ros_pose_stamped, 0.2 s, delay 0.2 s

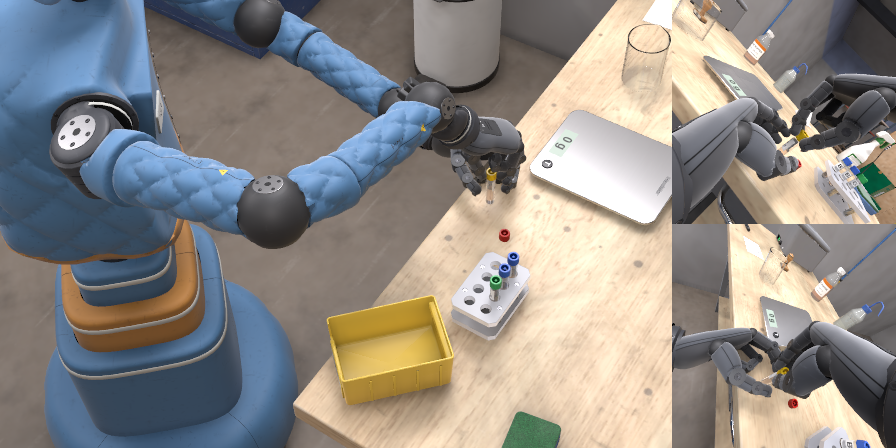R 650 -265 77, 1 0 -100, 99 13 1, 9, tips 17 32 124, 24 55 125, 6 59 124, -14 43 57. L 651 -263 40, 3 -99 -10, -100 -3 0, 32, tips 17 -22 123, 26 -71 124, 6 -71 125, -13 -40 66. Camera 314 -1375 1409, 5 62 -78, 98 -17 -7
right_pose: {position: {x: 0.6499, y: -0.2647, z: 0.0771}, orientation: {x: 0.660, y: 0.751, z: 0.001, w: 0.004}}
right_gripper: {position: 0.0088}
right_thumb: {thumb_x: 0.0168, thumb_y: 0.0320, thumb_z: 0.1236}
right_index: {index_x: 0.0242, index_y: 0.0550, index_z: 0.1245}
right_middle: {middle_x: 0.0056, middle_y: 0.0595, middle_z: 0.1244}
right_ring: {ring_x: -0.0135, ring_y: 0.0425, ring_z: 0.0567}
left_pose: {position: {x: 0.6508, y: -0.2626, z: 0.0404}, orientation: {x: 0.530, y: -0.517, z: 0.481, w: 0.469}}
left_gripper: {position: 0.0321}
left_thumb: {thumb_x: 0.0171, thumb_y: -0.0225, thumb_z: 0.1234}
left_index: {index_x: 0.0257, index_y: -0.0712, index_z: 0.1242}
left_middle: {middle_x: 0.0056, middle_y: -0.0710, middle_z: 0.1245}
left_ring: {ring_x: -0.0131, ring_y: -0.0404, ring_z: 0.0665}

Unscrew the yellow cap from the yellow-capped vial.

right_pose: {position: {x: 0.6502, y: -0.2638, z: 0.0785}, orientation: {x: 0.660, y: 0.751, z: 0.001, w: 0.003}}
right_gripper: {position: 0.0153}
right_thumb: {thumb_x: 0.0167, thumb_y: 0.0292, thumb_z: 0.1237}
right_index: {index_x: 0.0243, index_y: 0.0591, index_z: 0.1244}
right_middle: {middle_x: 0.0056, middle_y: 0.0637, middle_z: 0.1244}
right_ring: {ring_x: -0.0133, ring_y: 0.0418, ring_z: 0.0573}
left_pose: {position: {x: 0.6510, y: -0.2627, z: 0.0405}, orientation: {x: 0.530, y: -0.517, z: 0.481, w: 0.469}}
left_gripper: {position: 0.0323}
left_thumb: {thumb_x: 0.0172, thumb_y: -0.0224, thumb_z: 0.1234}
left_index: {index_x: 0.0255, index_y: -0.0713, index_z: 0.1242}
left_middle: {middle_x: 0.0056, middle_y: -0.0714, middle_z: 0.1241}
left_ring: {ring_x: -0.0133, ring_y: -0.0403, ring_z: 0.0666}
